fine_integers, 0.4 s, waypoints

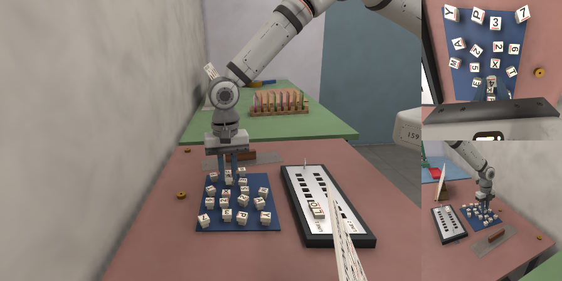R 689 -157 61, 1 0 -100, 96 -28 1, 20. Base. Camera 894 394 397, -27 -89 -37, -94 32 -9
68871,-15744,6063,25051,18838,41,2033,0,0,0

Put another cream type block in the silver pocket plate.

63814,-11447,8764,20029,24148,-15,27,-12,0,-5
